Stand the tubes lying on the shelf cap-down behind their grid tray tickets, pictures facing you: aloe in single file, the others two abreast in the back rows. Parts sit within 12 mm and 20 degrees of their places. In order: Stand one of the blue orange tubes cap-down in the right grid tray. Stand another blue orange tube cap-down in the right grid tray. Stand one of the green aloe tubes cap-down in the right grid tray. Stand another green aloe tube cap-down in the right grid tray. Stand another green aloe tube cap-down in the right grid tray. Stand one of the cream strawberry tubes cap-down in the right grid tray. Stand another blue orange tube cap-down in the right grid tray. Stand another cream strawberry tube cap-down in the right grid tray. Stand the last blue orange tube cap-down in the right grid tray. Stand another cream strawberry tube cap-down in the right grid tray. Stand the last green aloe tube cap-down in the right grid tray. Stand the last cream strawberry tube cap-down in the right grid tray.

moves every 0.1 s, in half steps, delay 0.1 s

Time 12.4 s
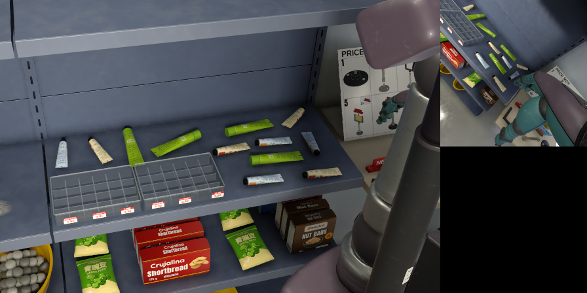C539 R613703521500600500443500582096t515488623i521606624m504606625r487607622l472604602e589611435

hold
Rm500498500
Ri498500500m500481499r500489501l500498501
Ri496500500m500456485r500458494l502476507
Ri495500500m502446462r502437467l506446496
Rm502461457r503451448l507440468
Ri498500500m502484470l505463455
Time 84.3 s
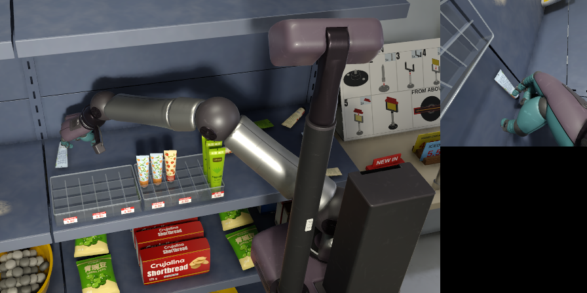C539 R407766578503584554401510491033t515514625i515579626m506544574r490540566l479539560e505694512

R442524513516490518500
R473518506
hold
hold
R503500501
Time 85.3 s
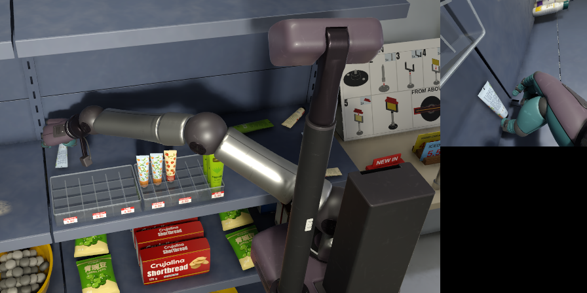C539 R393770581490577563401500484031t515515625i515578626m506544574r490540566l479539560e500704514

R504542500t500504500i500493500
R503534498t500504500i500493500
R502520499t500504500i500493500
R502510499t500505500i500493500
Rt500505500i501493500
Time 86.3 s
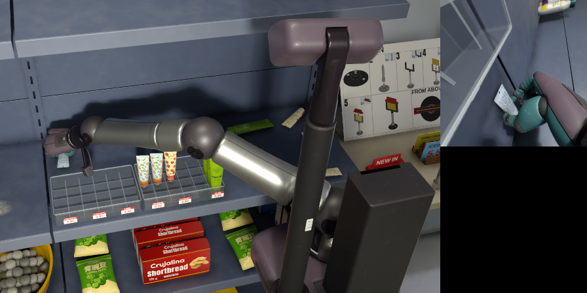C539 R393779581490577563401500484014t515524625i516562626m506544574r490540566l478539559e499708515

Rm500500497r500500497l501501497
R502488499m500500497r500500497l501500498
R503478498i501490497m500500497r500500497l500500498
R510460496496502498500m500500497r500500497l500500498
R522448493490504492500e509474492
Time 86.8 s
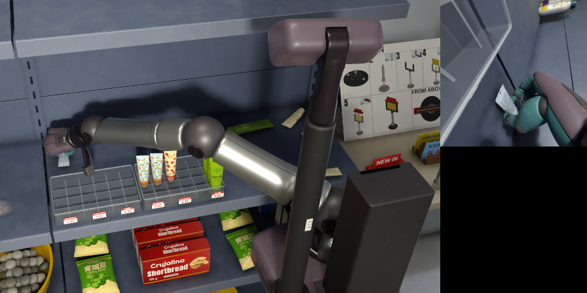C539 R393777581490576564401500484012t515526624i516561625m506544568r490540560l479540554e500707515

R548444486476510484500m500500497r500501497l500501498
R577446479463516479500
R603450475444522476500t502511497m500500497l500501498
R618452473431524477500m500501498r500501499
R621452470420524482500
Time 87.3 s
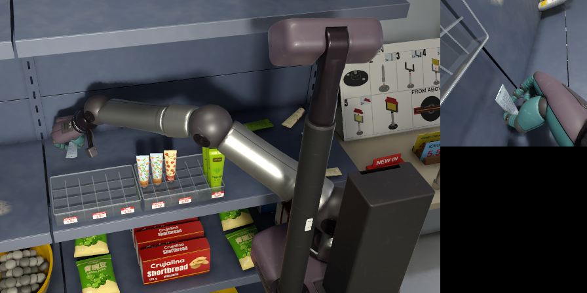C539 R404768578502587549401508490012t515526624i516562625m506544565r490541557l478541552e504698515

R623450469412522488500
R624450468404516495500t500511498m500500499r499501499l500501500
R627448472397510499500
R628452478393504504500
R628456485392500509500e576510601
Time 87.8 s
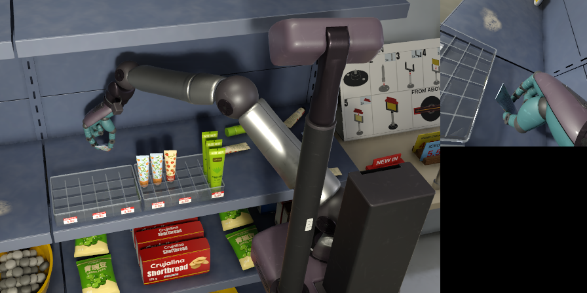C539 R429760570513599489401513497013t516526624i516562625m506545563r490542556l478542551e519686528

R623468486396500512500
R614478482405500511500
R585488477427500508500
R554494473449500506500
R525498477
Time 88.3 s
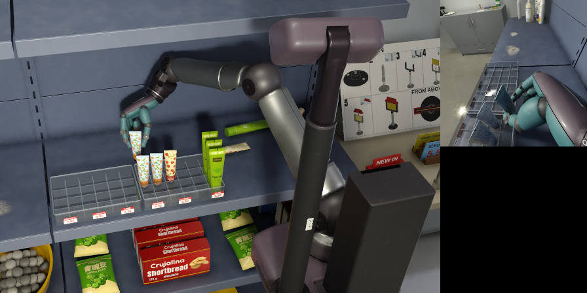C539 R453752564507568427400502492012t515526624i516562625m506545562r490542556l478542551e535688547

R510500486
hold
hold
R501512502494498499500
R500526500491498496500
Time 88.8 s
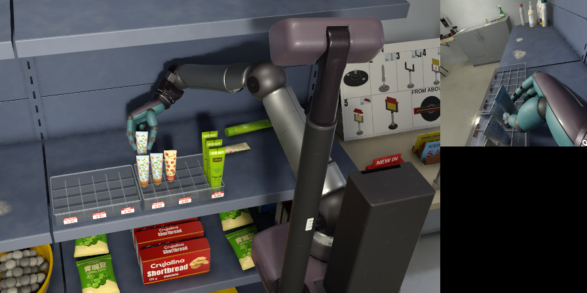C539 R455752561506562422400500492012t515526624i516562625m506545562r490542556l478542551e535688547

R498538501491500496500
R494540499493500497500
R496542498
R498544497
R500540496
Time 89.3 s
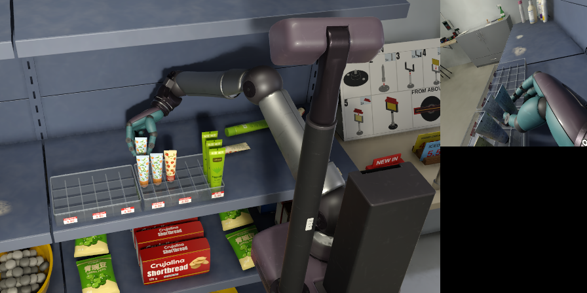C539 R454760561508558419400502491012t515526624i516562625m506545562r490542556l478542551e533695551

R501532494
hold
R502508496
hold
hold
